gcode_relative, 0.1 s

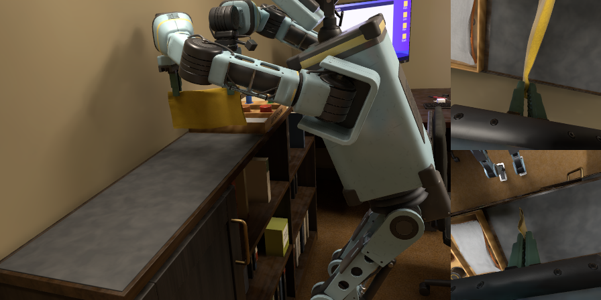R 363 123 183, 0 -1 -100, 0 100 -1, 2. L 548 123 182, 0 0 -100, 0 100 0, 8. Base. Camera -109 1280 429, 38 -86 -33, -92 -37 -10

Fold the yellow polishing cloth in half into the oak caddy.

T1 G91 G1 X0.0 Y0.0 Z0.0 A0.0 B0.0 C0.0 S1.0
T2 G91 G1 X0.0 Y0.0 Z0.0 A0.0 B0.0 C0.0 S5.0
M100 (base) 0.5 -4.4 0.0
